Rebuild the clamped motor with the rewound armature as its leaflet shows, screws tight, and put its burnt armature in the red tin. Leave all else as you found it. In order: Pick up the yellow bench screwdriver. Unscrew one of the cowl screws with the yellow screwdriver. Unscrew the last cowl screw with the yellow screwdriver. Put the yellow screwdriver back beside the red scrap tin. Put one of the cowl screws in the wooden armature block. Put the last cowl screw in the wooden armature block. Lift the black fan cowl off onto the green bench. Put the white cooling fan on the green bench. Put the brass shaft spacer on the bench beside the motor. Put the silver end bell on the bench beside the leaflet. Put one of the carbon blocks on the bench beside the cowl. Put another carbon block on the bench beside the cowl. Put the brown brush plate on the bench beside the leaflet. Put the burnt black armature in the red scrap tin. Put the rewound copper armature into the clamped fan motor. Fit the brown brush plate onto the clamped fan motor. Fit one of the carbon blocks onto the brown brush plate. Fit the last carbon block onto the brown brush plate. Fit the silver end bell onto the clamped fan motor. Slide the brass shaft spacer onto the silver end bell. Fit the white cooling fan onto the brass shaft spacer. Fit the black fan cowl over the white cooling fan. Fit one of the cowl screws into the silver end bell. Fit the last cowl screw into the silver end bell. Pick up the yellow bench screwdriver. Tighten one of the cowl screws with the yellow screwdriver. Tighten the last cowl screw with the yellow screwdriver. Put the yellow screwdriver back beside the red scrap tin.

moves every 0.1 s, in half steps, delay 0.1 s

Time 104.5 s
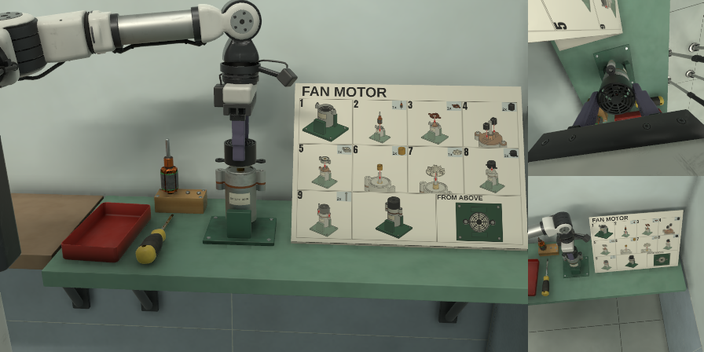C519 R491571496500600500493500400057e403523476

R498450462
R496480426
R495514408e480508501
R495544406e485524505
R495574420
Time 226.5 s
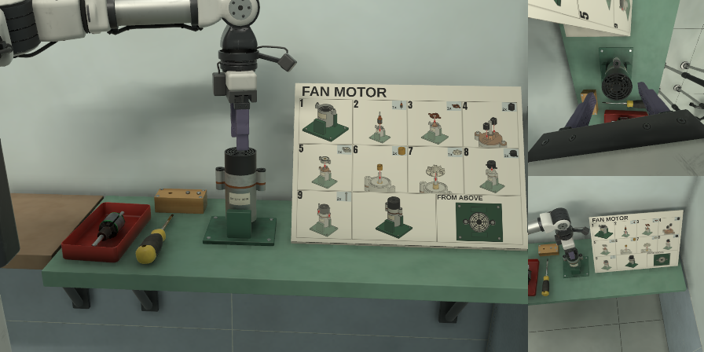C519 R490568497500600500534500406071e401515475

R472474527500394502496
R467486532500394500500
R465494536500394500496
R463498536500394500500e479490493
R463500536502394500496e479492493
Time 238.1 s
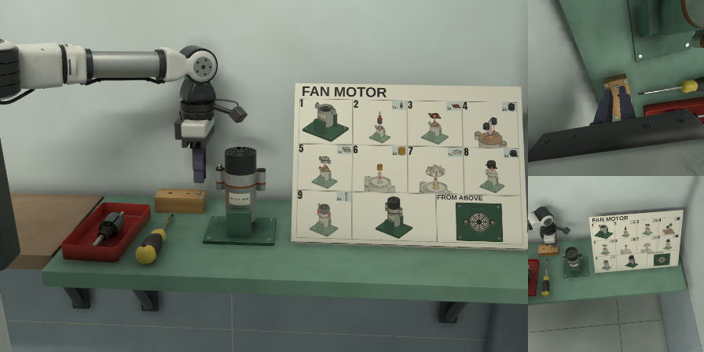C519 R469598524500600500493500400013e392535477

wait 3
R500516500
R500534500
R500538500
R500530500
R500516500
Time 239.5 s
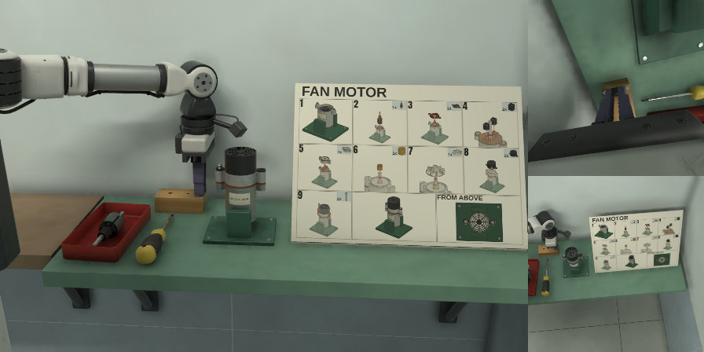C519 R469606524500600500493500400009e392539477

hold
hold
hold
R500476500
R500448500
R500424500e493470497
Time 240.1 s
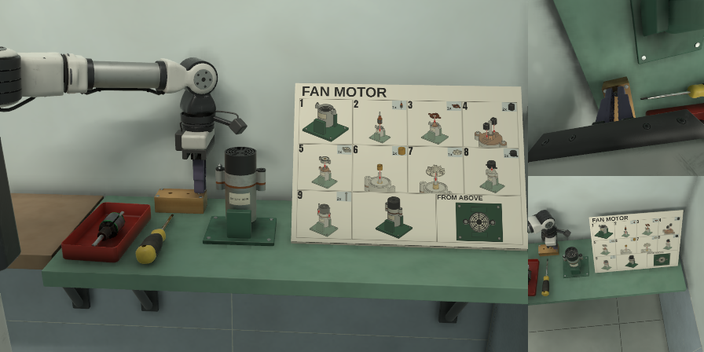C519 R469602524500600500493500400008e392538477

R502414500
R502406500
R504400497
R507396493
R514396490
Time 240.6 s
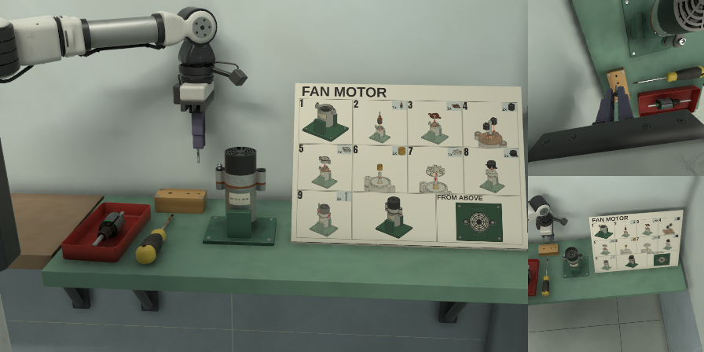C519 R470575524500600500493500400008e393524476

R523400482
R532406472
R548428458
R564452443
R574478435
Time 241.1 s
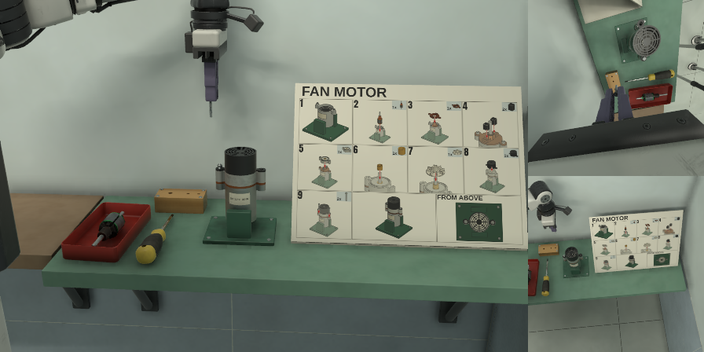C519 R480553514500600500493500400008e401513474

R578494430
R576508433
R571520438
R553548453
R534574470
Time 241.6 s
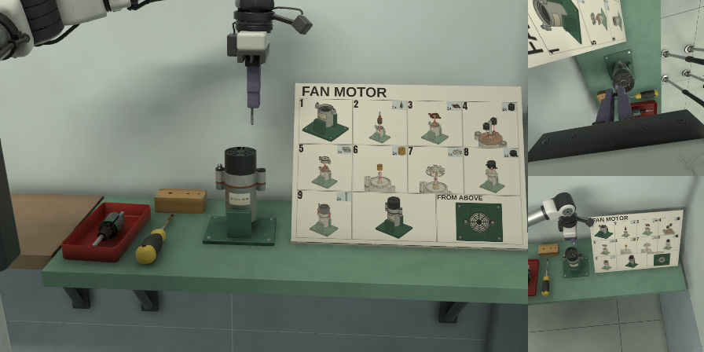C519 R499557497500600500493500400008e413514474

R514574488
R503558495
R500540500
R500526500
R500512500
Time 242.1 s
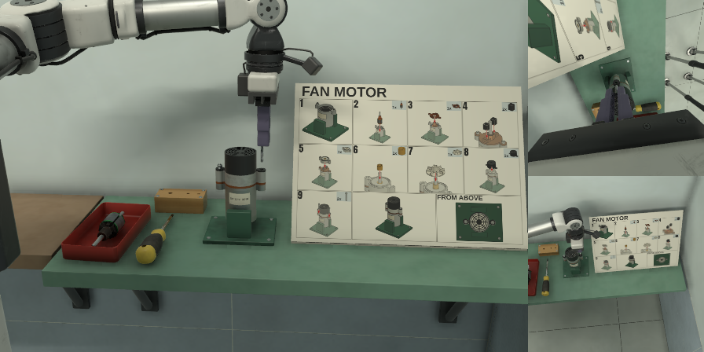C519 R501572495500600500493500400008e413520475

hold
hold
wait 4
R498510500
R498518500
R498516502
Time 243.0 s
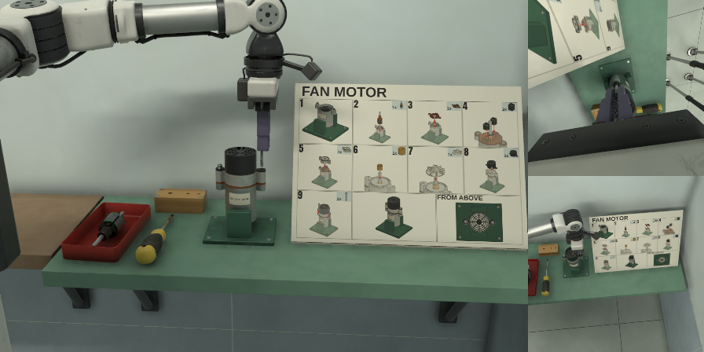C519 R501574495500600500493500400008e413521476

hold
R500500500
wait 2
R500502500
R500504500
R500504500
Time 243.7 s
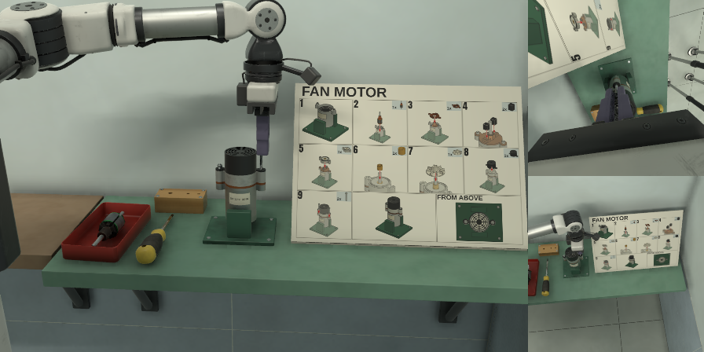C519 R501575496500600500493500400008e412522476

hold
hold
hold
R500514500
R500528500
R500532500
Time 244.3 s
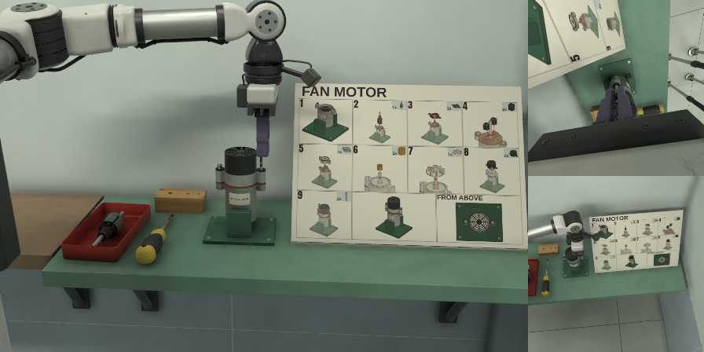C519 R501577496500600500493500400008e412524476

R500526500
R498516500
hold
hold
R498502500500500500514
hold
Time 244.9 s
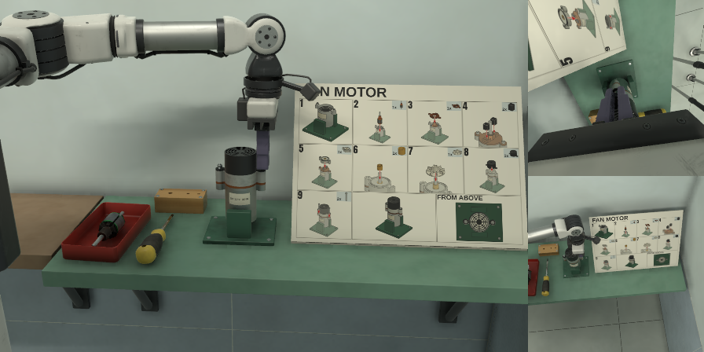C519 R501581495500600500493500400008e412525476

hold
hold
hold
hold
R502486500
R502462500
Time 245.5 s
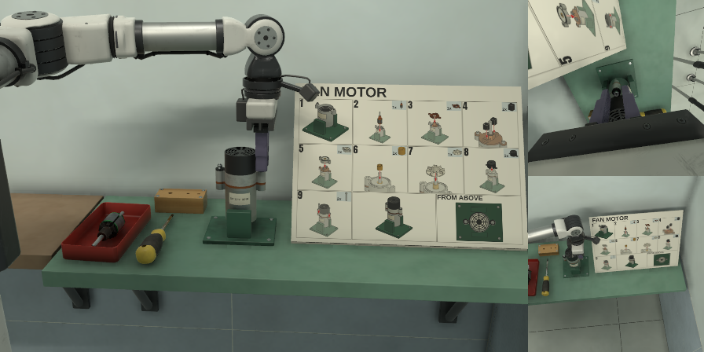C519 R500582496500600500493500400022e412525476

R498436500500486500506
R491420497500462500500
R473420486500442500508
R449436472500428500500
R427458461500418500509
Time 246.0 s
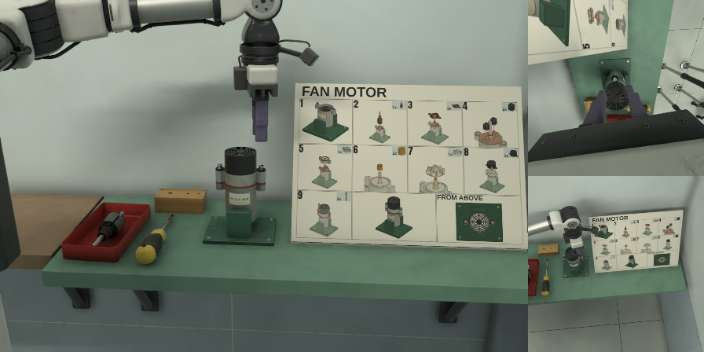C519 R497564493500600500524500403036e406514474

R414482455500416500500
R409496452498416500505e402478486
R407502452498414500500
R407508452498414502500e407484475
R409516452498416502500e409508478
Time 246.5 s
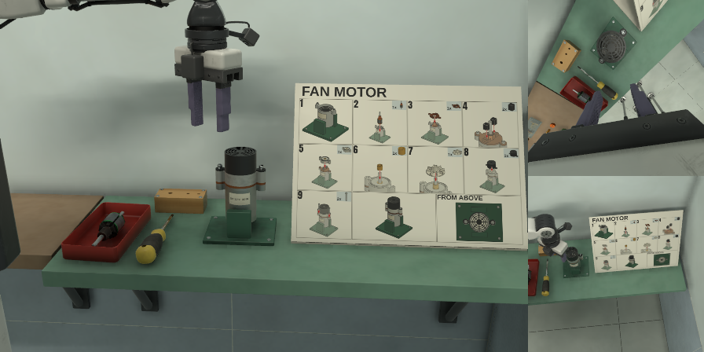C519 R473560482501600501586500449050e381507469

R418536457498430500500e416522479
R431562465498456500500e430524481
R448582470498480500500e447530488
R464592478e467540497
R475598486
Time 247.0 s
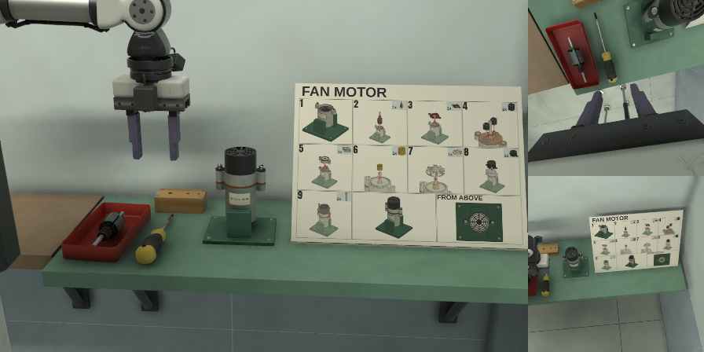C519 R455575472500600500600500491050e363514466

R485600492
R491590495
R495570497
R498542498
R500518498
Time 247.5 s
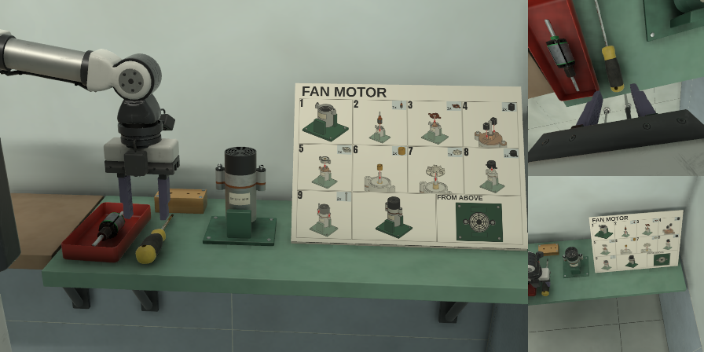C519 R452598471500600500600500491050e362524468

hold
hold
hold
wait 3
R501506504520500499500
R499514506538500498497
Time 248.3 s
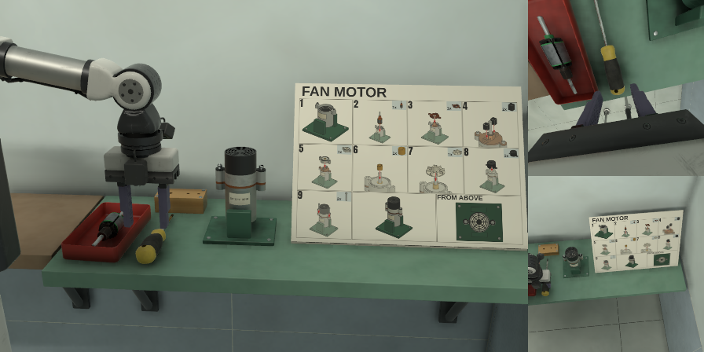C519 R452599471500600502600500491050e362523467

R499518504550500496500
R499518504554500495500e523488506
R501518504554500495500
R501520504554500495500
R501528506552500495500
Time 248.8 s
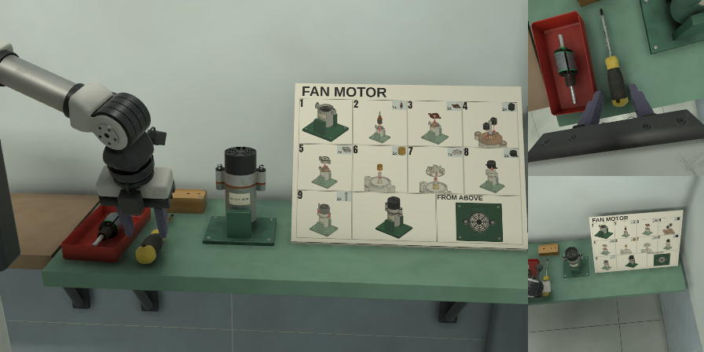C519 R452604472504588547600500491047e370521470

R501536508546500496500
R503534506530500497500
R502526502516500499460
R500514500506500499460
R498504500502500500460
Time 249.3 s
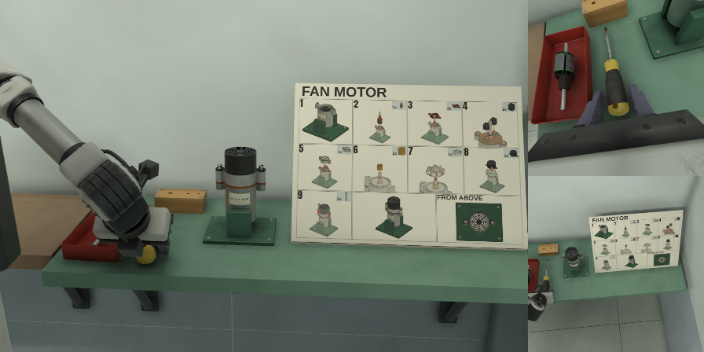C519 R452612473506571570600500491047e380529475

hold
R500500500500500500460
hold
hold
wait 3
R500484500490500502500
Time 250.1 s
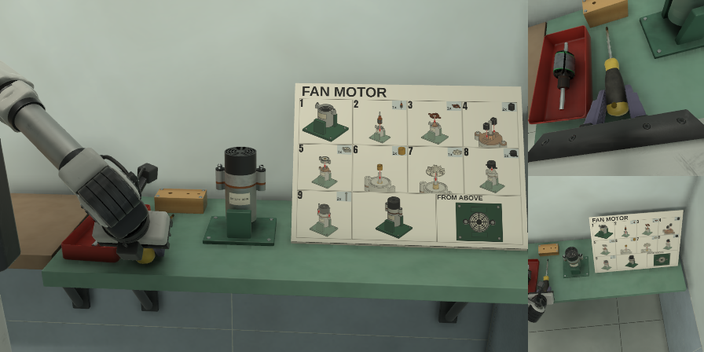C519 R452612473507570571600499491032e380529475

R500466500480500503500e469456485
R500446502470500503500e451436474
R500434502460500503500
R499424506448500505500
R501418508442500505500
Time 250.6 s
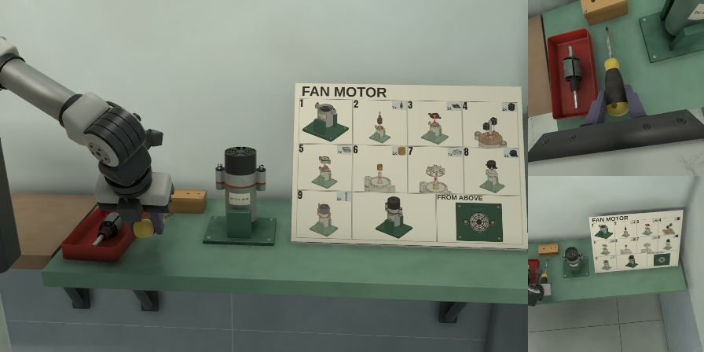C519 R452600473504587549600501491032e370518470

R504418512438498504500
R502422514436498504500e483506495
R503430518436500504500
R503438520436500504500
R503450520436500504500
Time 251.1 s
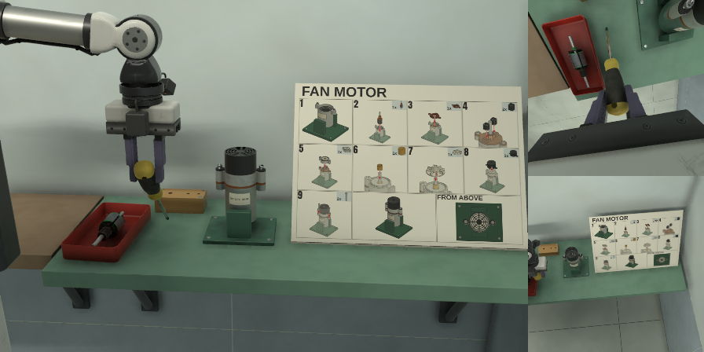C519 R452577477499599487600500491032e364515466

R503460520440500504500
R501476520444500505500
R501490520448500506500e551528524
R501502516458500505500e545510517
R502508512470500503500e538500512
